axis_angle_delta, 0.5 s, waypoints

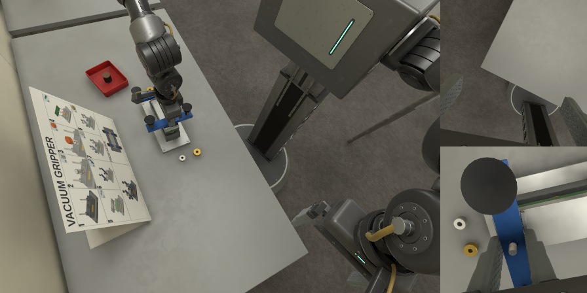R 476 -175 129, 0 0 -100, -27 -96 0, 25. L 533 342 434, 0 0 -100, 0 -100 0, 110. Base. Camera 714 206 840, -38 -25 -89, -73 67 12

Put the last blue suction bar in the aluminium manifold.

right position: 0.0 -0.1 -0.8; rotation: -0.90 -0.17 0.41 0.1; gripper: 1.5
left position: 0.0 0.0 0.0
base: 0.0 0.0 0.0
